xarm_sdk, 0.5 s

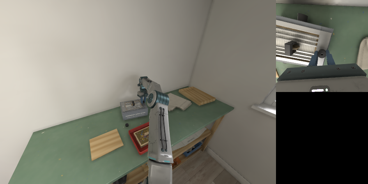R 667 -306 974, 0 0 -100, 11 -99 0, 26. Base. Camera 3 107 1531, 76 -41 -50, -47 -88 0
arm.set_servo_cartesian([667.0, -305.5, 974.2, 180.0, 0.0, 6.0])
arm.set_gripper_position(200)
base.move(0.0, 0.0, 0.0)

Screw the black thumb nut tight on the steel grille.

arm.set_servo_cartesian([667.3, -305.5, 973.8, 180.0, 0.0, 13.0])
arm.set_gripper_position(293)
